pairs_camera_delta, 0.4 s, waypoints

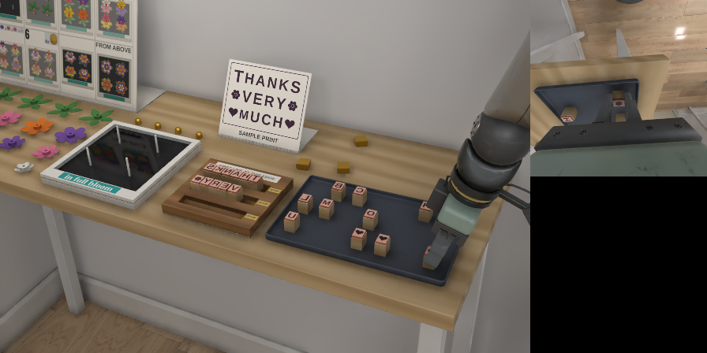R 253 112 1045, -23 74 63, -44 50 -75, 21. Base. Camera 705, -4 -84 -55

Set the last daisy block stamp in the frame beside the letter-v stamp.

position x=-1 y=-9 z=-5 grip=-21 | base forward=+0 left=+0 turn_left=+0.0
